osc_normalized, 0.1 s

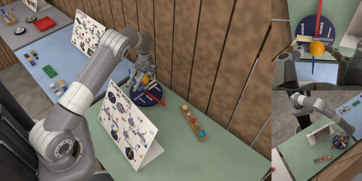R 544 457 907, -5 -3 -100, -89 -44 5, 60, tips 0 -43 176, 30 125 157, 0 40 178, -30 122 159. Base. Camera 267 -456 1881, 15 65 -75, 94 -32 -9

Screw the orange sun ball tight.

[0.000, 0.001, 0.002, -0.001, 0.000, -0.007, 0.33, 0.000, 0.036, 0.000, 0.000, 0.000, 0.000, 0.000, -0.035, 0.000, 0.000, 0.000, 0.000, 0.000, 0.000, 0.000]
